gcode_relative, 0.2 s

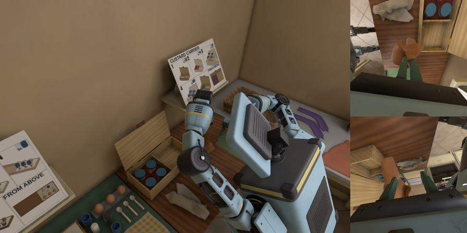R 397 -85 239, 0 67 -74, -100 0 0, 61. L 480 46 357, 1 0 -100, 97 -23 1, 9. Base. Camera 38 733 1141, 51 -57 -65, -74 -67 0

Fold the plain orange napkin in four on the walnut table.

T1 G91 G1 X1.4 Y12.1 Z5.7 A3.0 B-0.4 C0.0 S60.9
T2 G91 G1 X4.9 Y0.9 Z-0.3 A0.0 B0.1 C6.2 S4.8
